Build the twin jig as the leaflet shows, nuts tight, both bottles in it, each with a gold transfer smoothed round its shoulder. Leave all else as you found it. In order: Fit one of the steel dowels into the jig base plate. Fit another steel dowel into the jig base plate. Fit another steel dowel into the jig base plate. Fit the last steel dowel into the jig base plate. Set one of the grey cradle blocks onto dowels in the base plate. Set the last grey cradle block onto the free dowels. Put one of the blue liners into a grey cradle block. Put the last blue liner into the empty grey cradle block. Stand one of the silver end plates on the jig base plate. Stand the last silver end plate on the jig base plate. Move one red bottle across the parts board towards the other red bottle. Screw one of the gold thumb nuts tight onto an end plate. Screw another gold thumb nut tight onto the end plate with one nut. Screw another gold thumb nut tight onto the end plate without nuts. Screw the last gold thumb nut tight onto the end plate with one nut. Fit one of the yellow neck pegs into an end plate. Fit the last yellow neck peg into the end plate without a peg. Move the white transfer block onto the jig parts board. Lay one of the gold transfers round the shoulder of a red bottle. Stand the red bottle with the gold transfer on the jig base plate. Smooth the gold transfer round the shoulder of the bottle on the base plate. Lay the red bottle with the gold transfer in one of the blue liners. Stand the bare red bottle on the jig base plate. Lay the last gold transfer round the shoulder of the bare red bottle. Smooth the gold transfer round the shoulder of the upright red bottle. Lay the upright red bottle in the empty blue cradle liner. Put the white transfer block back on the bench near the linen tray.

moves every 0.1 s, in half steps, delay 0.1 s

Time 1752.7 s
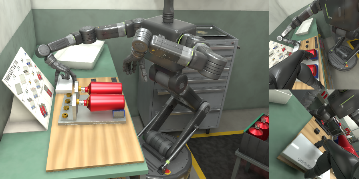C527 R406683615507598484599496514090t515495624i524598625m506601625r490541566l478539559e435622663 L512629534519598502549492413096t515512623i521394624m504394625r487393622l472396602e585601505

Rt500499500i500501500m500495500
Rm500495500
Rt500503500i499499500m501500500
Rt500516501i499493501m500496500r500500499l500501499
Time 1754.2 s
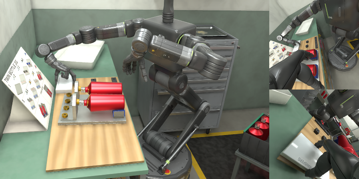C527 R406680615506598484599496513084t515498624i524597625m507597625r490541558l478541553e435621665 L512629534519598502549492413096t515512623i521394624m504394625r487393622l472396602e585601505

R512458532500520500500e494478568
R511458540498530499500e498478582
R508464541498534499500m499484499r499501499
R505474538500536500500
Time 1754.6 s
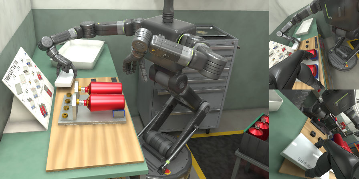C527 R407673623503598482600496493084t515498624i524597625m506597625r490542556l478541551e435617682 L512629534519598502549492413096t515512623i521394624m504394625r487393622l472396602e585601505

R504482531500538500500
R501486528498540499500
R501488528498540499500
R501488528500538500500
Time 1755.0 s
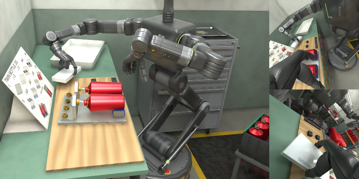C527 R407671629498598482594496465084t515498624i523597625m506597625r489543556l478542551e437617696 L512629534519598502549492413096t515512623i521394624m504394625r487393622l472396602e585601505

R501488528500538500500
R501488526500538500500
R501488526500538500500e523488555
R499488527500540500500e523486553
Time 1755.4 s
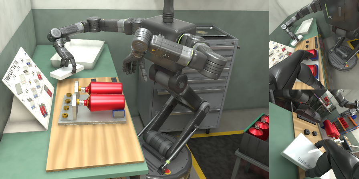C527 R407670635493598484580496440084t515498624i523597625m506597625r489543556l478542551e441615708 L512629534519598502549492413096t515512623i521394624m504394625r487393622l472396602e585601505

R497486526498540499500e525490549
R494488521498538499500e525494543
R491490518500538500500e521494535
R489494513500538500500e519494530
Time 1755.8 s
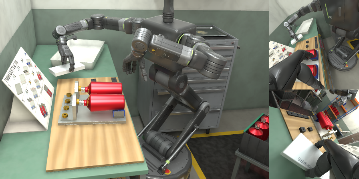C527 R405668640489598486560496420084t515498624i523597625m506597625r489543556l478542551e446614717 L512629534519598502549492413096t515512623i521394624m504394625r487393622l472396602e585601505

R485492512499538502500
R485492512500540500500
R485490512500540500500
R485490512500538500500
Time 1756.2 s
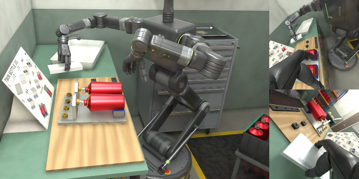C527 R401668642486599490534496406084t515498624i523597625m506597625r489543556l478542551e450612723 L512629534519598502549492413096t515512623i521394624m504394625r487393622l472396602e585601505

R485492512499538502500
R485492512499538502500
R483492511500538500500
R483490511500540500500
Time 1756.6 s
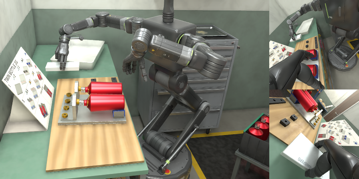C527 R397667645483598495506496400084t515498624i523597625m506597625r489543556l478542551e453612727 L512629534519598502549492413096t515512623i521394624m504394625r487393622l472396602e585601505

R483490511500540500500
R483490511499538502500
R483492513499538502500
R477492517500540500500
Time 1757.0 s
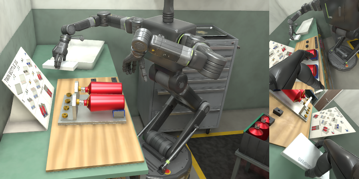C527 R392667648482598500478496403084t515498624i523597625m506597625r489543556l478542551e455611729 L512629534519598502549492413096t515512623i521394624m504394625r487393622l472396602e585601505

R468492523500540500500
R463490527500538500500
R457492529500538500500
R457492531502538501500
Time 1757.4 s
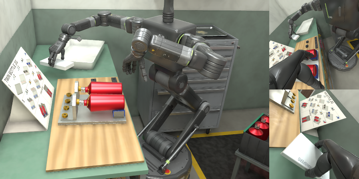C527 R384666653484599504451496413084t515498624i523597625m506597625r489543556l478542551e455611729 L512629534519598502549492413096t515512623i521394624m504394625r487393622l472396602e585601505

R457492531502540501500
R457490531499540502500
R455490530499540502500
R454492532500540500500
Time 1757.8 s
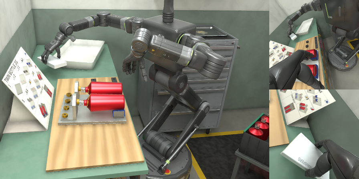C527 R374665660485598509428496431084t515498624i523597625m506597625r489543556l478542551e454611727 L512629534519598501549492413096t515512623i521394624m504394625r487393622l472396602e585601505

R454492532502538501500
R451492540502538501500t500532499i500484501r500501500e483496481
R448490549499538502500e483494481
R442492560499534502500
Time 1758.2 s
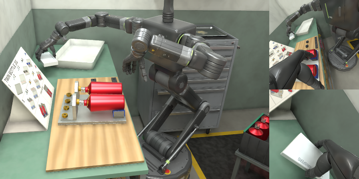C527 R363665669489599513411496454084t515498624i524597625m506597625r490543556l478542551e450611724 L512629534519598502549492413096t515512623i521394624m504394625r487393622l472396602e585602505

R442494566500530500500
R444496567502528501500
R446496568502526501500
R452500561501520503500
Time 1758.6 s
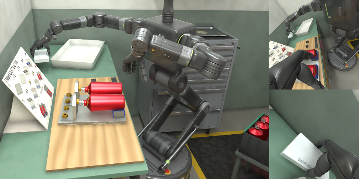C527 R350665683492599515404497474084t515498624i524597625m506597625r490543556l478542551e447612719 L512629534519598501549492413096t515512623i521394624m504394625r487393622l472396602e585601505

R460504558501514503500
R470510553501508503500
R478514548500504500500
R486512538500502500500
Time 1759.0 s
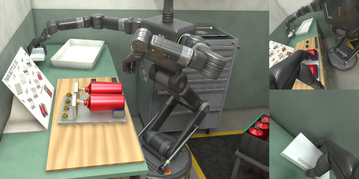C527 R343669695493598516402496481084t515498624i524597625m506597625r490543556l478542551e445613715 L512629534519598501549492413096t515512623i521394624m504394625r487393622l472396602e585601505

R490508528
R495502515
R499498508
hold
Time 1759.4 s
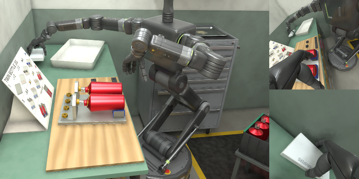C527 R341671699493598516402497481084t515498624i524597625m506597625r490543556l478542551e444615713 L512629534519598502549492413096t515512623i521394624m504394625r487393622l472396602e585602505

hold
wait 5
R504490499
hold
R504492499
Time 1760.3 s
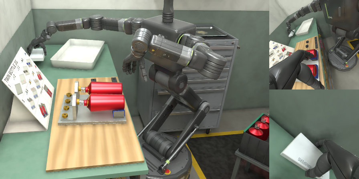C527 R341670699493598516402496481084t515498624i524597625m506597625r490543556l478542551e444614713 L512629534519598502549492413096t515512623i521394624m504394625r487393622l472396602e585602505

hold
hold
R503508499
R503524499
R503532499t502532499i500484502
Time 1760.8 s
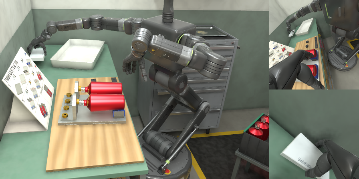C527 R341673699493598516402496481084t515498624i524597625m506597625r490543556l478542551e444616713 L512629534519598502549492413096t515512623i521394624m504394625r487393622l472396602e585602505

R504532499
R505532498e496506492
R504530499
R503522499
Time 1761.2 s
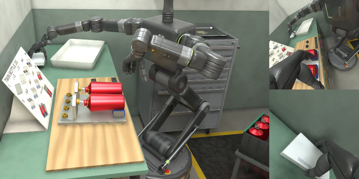C527 R341681699493598516402497481084t516498624i524597625m506597625r490543556l478542551e443618711 L512629534519598501549492413096t515512623i521394624m504394625r487393622l472396602e585601505

R503516499
R503510499
R502506501
hold
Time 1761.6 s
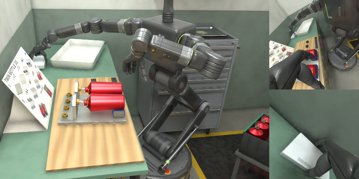C527 R341685699493598516402496481084t516498624i524597625m506597625r490543556l478542551e443619710 L512629534519598502549492413096t515512623i521394624m504394625r487393622l472396602e585601505

R504496499
hold
R504494499
R503496499t500524501i499487502m499488500
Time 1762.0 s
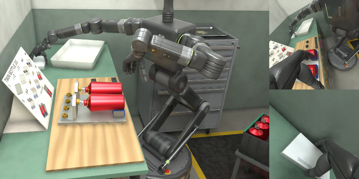C527 R341686699493598516402496481085t516498624i524597625m506597625r490543556l478542551e443619710 L512629534519598502549492413096t515512623i521394624m504394625r487393622l472396602e585601505

Rt500508501i500496501m500496500
Rt500499500i500501500m500501500
Ri500501500m500501500
Rt500499500i500502500m500502500
Rt500499500i500502500m500503500
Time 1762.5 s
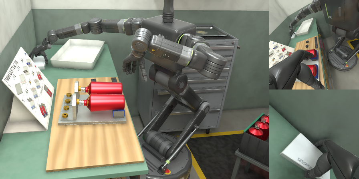C527 R341686699493598516402496481090t515494624i524600625m506599625r490543556l478542551e443620710 L512629534519598502549492413096t515512623i521394624m504394625r487393622l472396602e585601505

Rt500495500i500505500m500505500r500499501l500499501
Rr500500503
Ri500501500m500502500r500499504l501498505
Rr500499503l501499504
Rt500501500i499499500r500498506l501498504
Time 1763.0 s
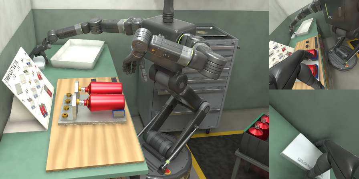C527 R341686699493598516402496481096t515490624i524604625m506604625r490542560l478540554e443620710 L512629534519598502549492413096t515512623i521394624m504394625r487393622l472396602e585601505

Rl500500504
R502494501r500499504
Rl501500502
R503490499r500500501l501500501
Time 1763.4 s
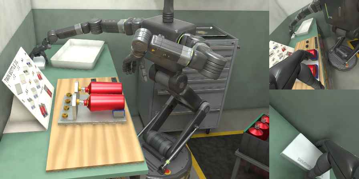C527 R341686699493598516402496481096t515491624i523603625m506604625r490540565l478539559e443619710 L512629534519598502549492413096t515512623i521394624m504394625r487393622l472396602e585601505

R506474496r500500501
R506456494
R508440490
R510430489
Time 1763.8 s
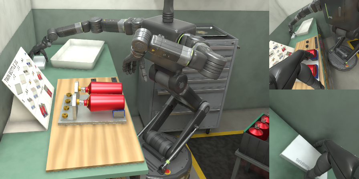C527 R342680698493598516402496481096t515491624i523603625m506604625r490540566l479539559e444616713 L512629534519598502549492413096t515512623i521394624m504394625r487393622l472396602e585601505

R517426487
R528428487
R545432487
R562432488
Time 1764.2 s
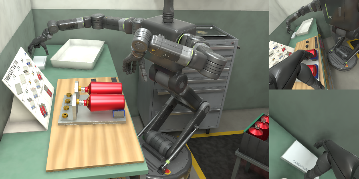C527 R346665695493598516402496481096t515491624i523603625m506604625r490540566l479539559e448612720 L512629534519598502549492413096t515512623i521394624m504394625r487393622l472396602e585601505

R571434487
R571436487
R571438485
R571438485
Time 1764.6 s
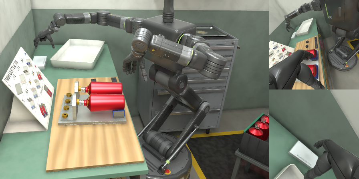C527 R360652693493598516402496482096t515491624i523603625m506604625r490540566l479539559e456609730 L512629534519598502549492413096t515512623i521394624m504394625r487393622l472396602e585601505

R569438487
R564444489
R553454489
R537468492
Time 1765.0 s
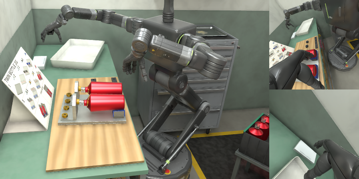C527 R373640691492598516402495482096t515491624i523603625m506604625r490540566l479539559e462608736 L512629534519598502549492413096t515512623i521394624m504394625r487393622l472396602e585601505

R521482495
hold
hold
hold
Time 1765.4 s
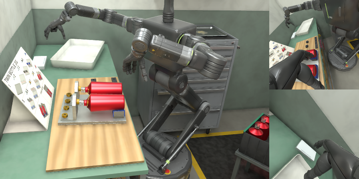C527 R377637690493598516402496482096t515491624i523603625m506604625r490540566l479539559e463608737 L512629534519598501549492413096t515512623i521394624m504394625r487393622l472396602e585601505

hold
hold
R501498498
hold
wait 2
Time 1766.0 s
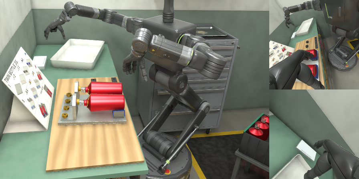C527 R377637690493598516402496481096t515491624i523603625m506604625r490540566l479539559e463608736 L512629534519598501549492413096t515512623i521394624m504394625r487393622l472396602e585601505

R503498499
hold
hold
hold
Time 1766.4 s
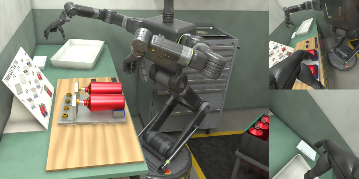C527 R377637690493598516402496481096t515491624i523603625m506604625r490540566l479539559e463608736 L512629534519598501549492413096t515512623i521394624m504394625r487393622l472396602e585601505

hold
hold
